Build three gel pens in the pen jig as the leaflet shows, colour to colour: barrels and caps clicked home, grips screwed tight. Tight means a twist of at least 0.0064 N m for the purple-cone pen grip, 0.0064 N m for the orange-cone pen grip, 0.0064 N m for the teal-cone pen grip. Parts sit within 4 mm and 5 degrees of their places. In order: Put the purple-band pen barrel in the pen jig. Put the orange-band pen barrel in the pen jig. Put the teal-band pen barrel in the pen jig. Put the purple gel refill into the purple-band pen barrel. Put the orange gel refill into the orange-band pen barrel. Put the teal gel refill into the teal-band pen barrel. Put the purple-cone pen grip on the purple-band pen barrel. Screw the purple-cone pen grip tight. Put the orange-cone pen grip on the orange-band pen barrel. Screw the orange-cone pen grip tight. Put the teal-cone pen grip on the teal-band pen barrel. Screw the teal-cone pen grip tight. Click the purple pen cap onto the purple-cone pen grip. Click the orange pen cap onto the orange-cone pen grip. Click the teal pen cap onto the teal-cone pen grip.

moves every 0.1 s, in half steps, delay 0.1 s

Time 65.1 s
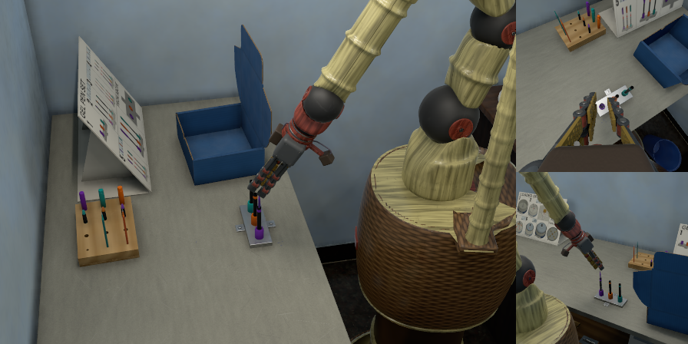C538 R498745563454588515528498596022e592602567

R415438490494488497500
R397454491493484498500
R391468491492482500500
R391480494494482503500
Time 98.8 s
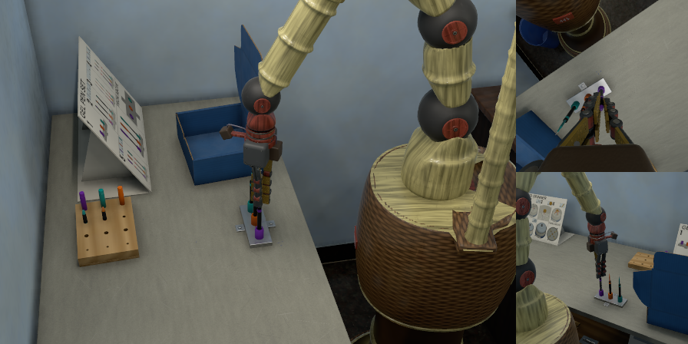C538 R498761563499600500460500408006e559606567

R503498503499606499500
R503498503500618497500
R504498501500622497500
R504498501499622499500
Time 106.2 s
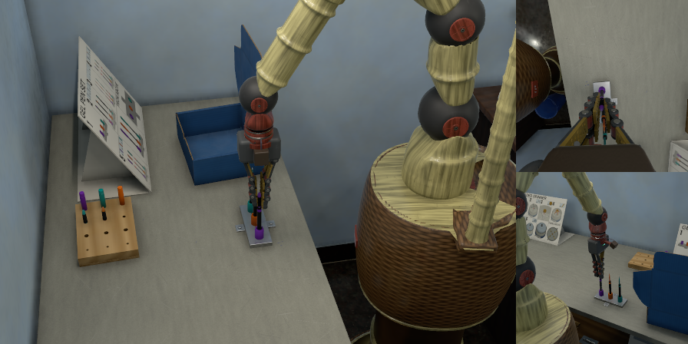C538 R498761563500600500400500504008e559607567

R503502503500620500500
R504502501500620500500
R504502501500622500500
R504502501500622500500
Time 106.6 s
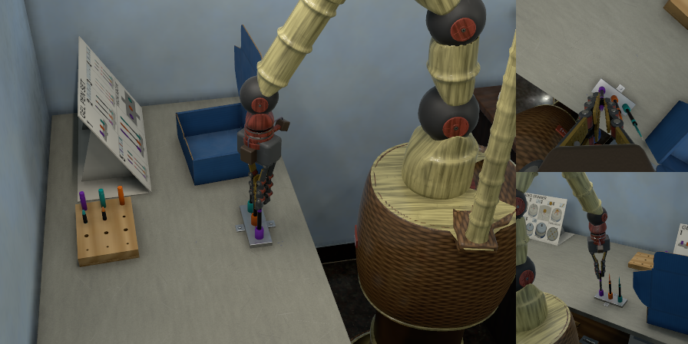C538 R498761563499600500438500579008e559607567

R504502501500622500500
R504502501500620500500
R504502501499620499500
R504502501499622499500
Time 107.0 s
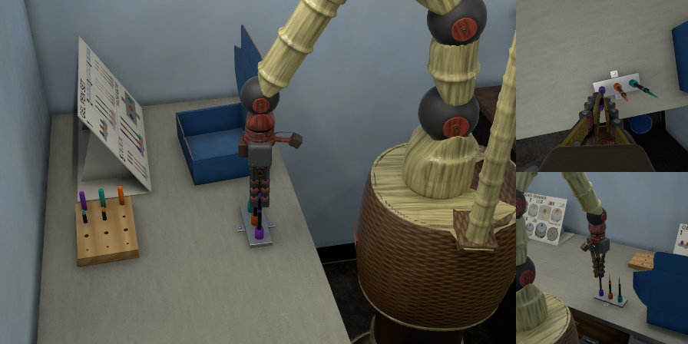C538 R498761563499600500520500598008e560607567

R504500501500622500500
R504500501500620500500
R504500501500620500500
R504500501499622499500
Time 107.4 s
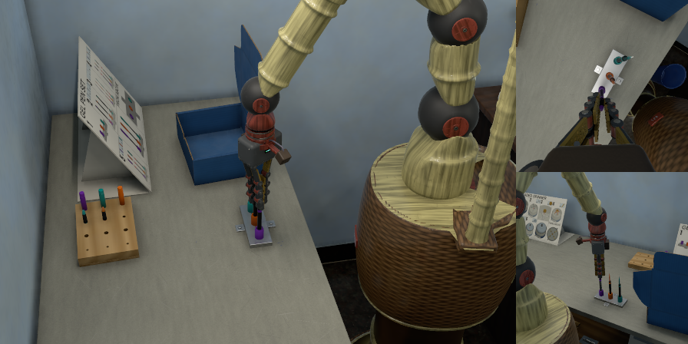C538 R499761563499600500588501548008e560607567

R503500500500622500500
R503500500500622500500
R503500500500620500500
R503500500500620500500
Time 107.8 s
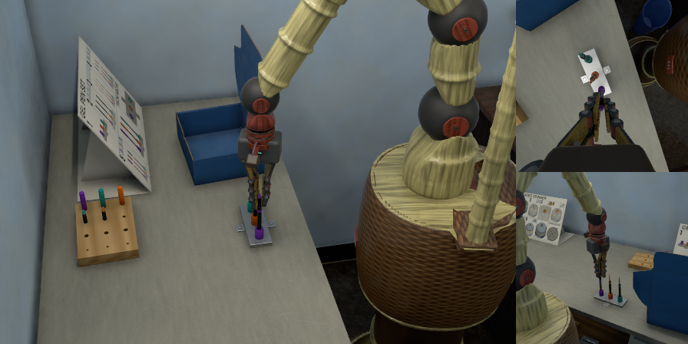C538 R499761563500600500593500464008e560607567

R501500501500622500500
R501500501500610500500
R501500501499586499500
R501500501500554500500
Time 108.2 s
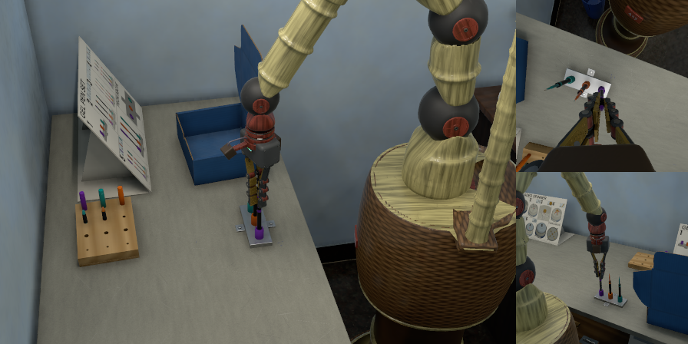C538 R498761563500600500543500410008e560608567

R503500503500524500500
R504500501
hold
R504500501500500500500
hold
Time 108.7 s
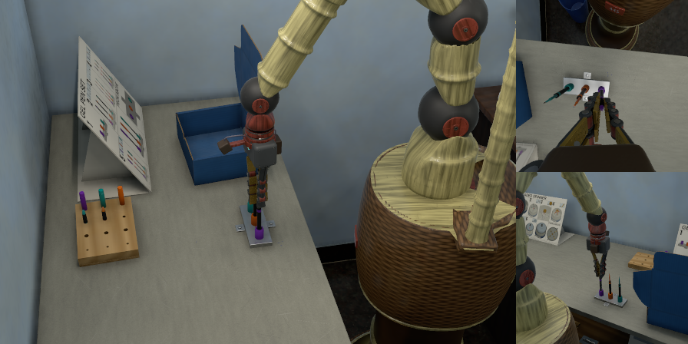C538 R498761563499600500532500405008e560608567

hold
R504500501500500500509
hold
hold
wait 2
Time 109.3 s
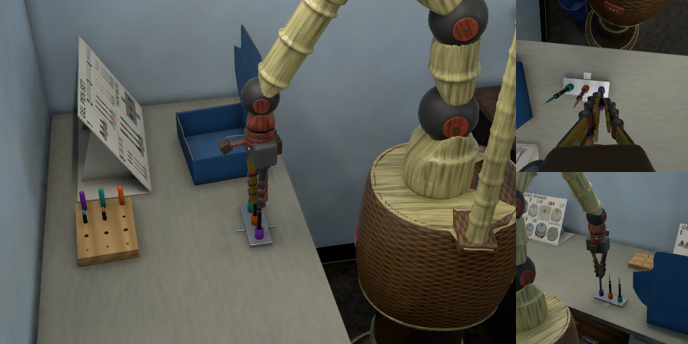C538 R499762563500600500532500405014e560608567

hold
R501496501500486500500
R501494501500462500500
R501494501500434500500
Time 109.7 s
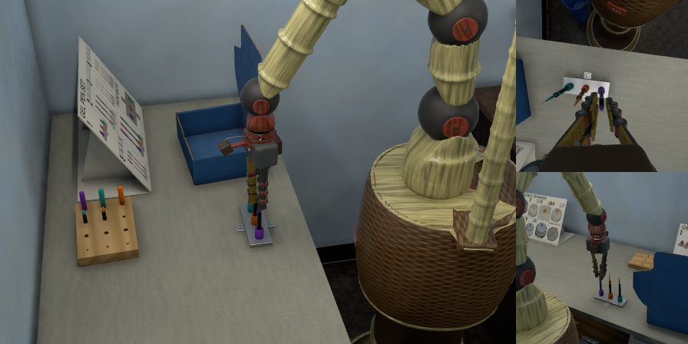C538 R499762563500600500543500410017e560608567

R503496503500406500500
R503498503499386501500
R503496503499380501500
R503496503500380500500
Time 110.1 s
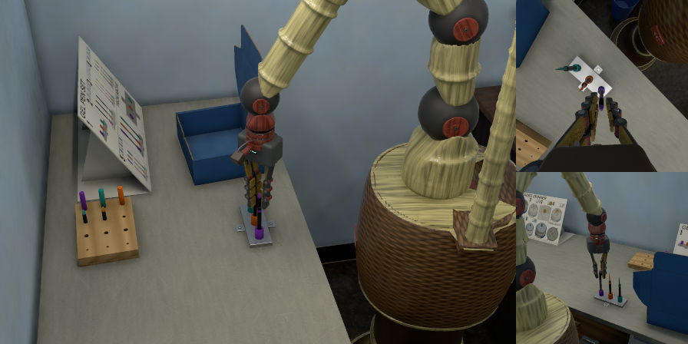C538 R499761563499600499593500464017e560608567

R503496503500380500500
R501498501500378500500
R503498503500378500500
R503498503500380500500
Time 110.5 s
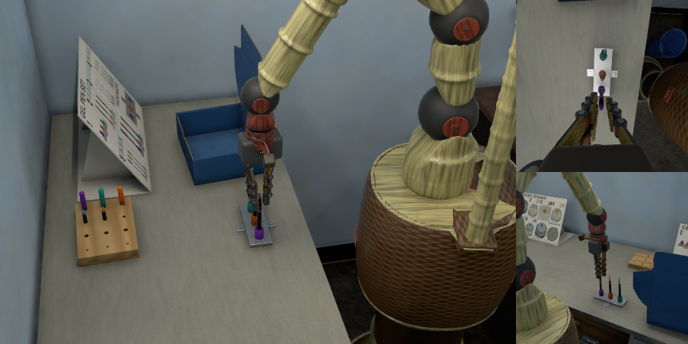C538 R499761563500600500588500548017e560608567

R501496504499380501500
R500496503499380501500
R501498501500380500500
R501498501500380500500
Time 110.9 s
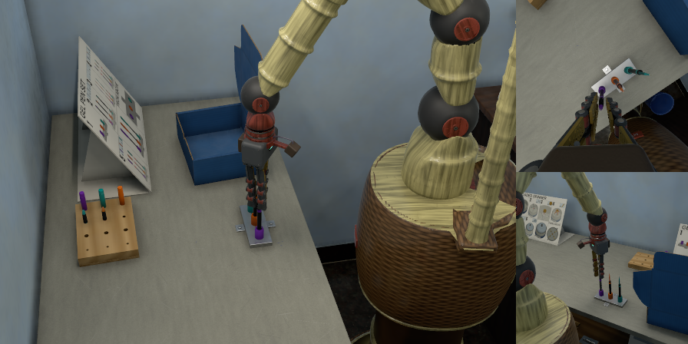C538 R499761563500600499520501598017e560608567

R501498501500378500500
R501496501500378500500
R501496501500380503500
R501496501499380501500
